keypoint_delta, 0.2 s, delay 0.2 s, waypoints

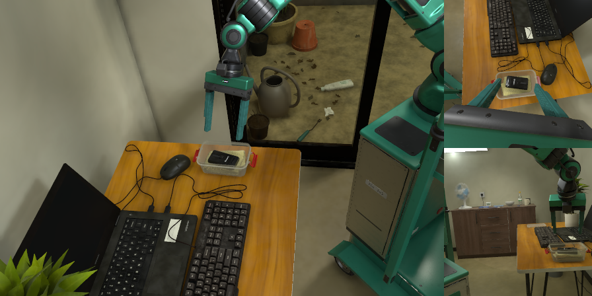R -91 842 860, -20 89 -42, -90 0 44, 92. Camera 977, -8 73 68, 99 11 0

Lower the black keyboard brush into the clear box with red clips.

R511459519497500501499499503
